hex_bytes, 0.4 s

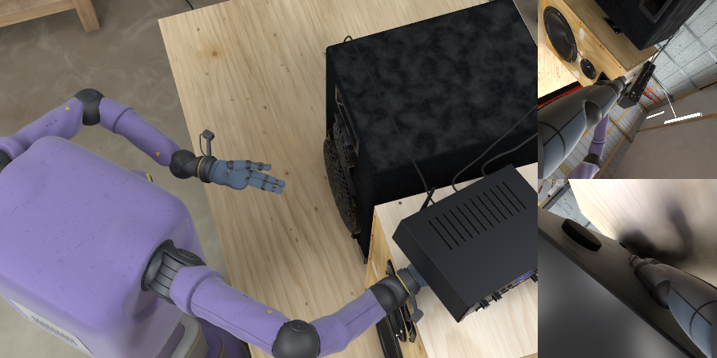R 306 1750 675, 57 -75 32, 65 66 38, 25, tips 50 88 63, 26 129 86, 7 129 86. L -138 1761 901, 57 -79 -22, -73 -62 29, 27, tips 51 -88 64, 26 -131 84, 7 -131 84. Camera 3275, -5 90 44, 100 6 0

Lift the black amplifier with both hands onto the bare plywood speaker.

8147236A674775A839EC68257EE7F58008008008008048017FD8077FE800801801AD1800800800800800800800800800
